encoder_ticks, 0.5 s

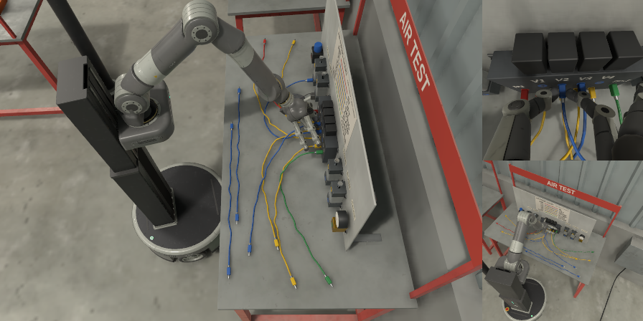R joints 5 43 0 110 38 -19 74, 732 -99 115, 62 -20 -76, -32 -95 0, 11, tips 0 -19 175, 30 126 155, 0 16 177, -30 127 155. Torso joints 871. Base. Camera 342 -923 1368, 3 50 -87, 97 -21 -8
2100,2542,2045,3305,2476,1836,2884,11,0,-19,175,30,126,155,0,16,177,-30,127,155,871,0,0,2048

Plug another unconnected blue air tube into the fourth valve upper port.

2193,2470,2128,3387,2366,1830,2886,18,0,-21,175,30,125,156,0,20,177,-30,126,156,871,0,0,2048
